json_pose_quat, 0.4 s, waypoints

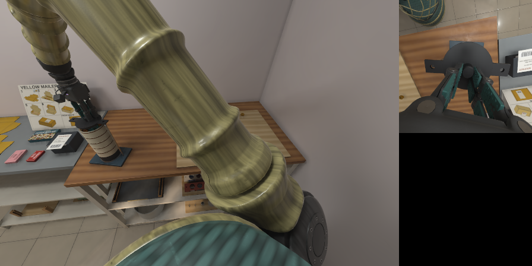R 849 -68 287, 0 0 -100, 90 43 0, 23. Base. Head -44 43. Camera 111 -58 677, 53 -51 -68, -69 -72 0
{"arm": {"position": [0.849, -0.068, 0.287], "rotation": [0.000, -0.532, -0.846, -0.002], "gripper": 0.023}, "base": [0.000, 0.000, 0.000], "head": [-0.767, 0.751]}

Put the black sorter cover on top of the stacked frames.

{"arm": {"position": [0.848, -0.068, 0.269], "rotation": [0.000, -0.533, -0.846, -0.002], "gripper": 0.000}}
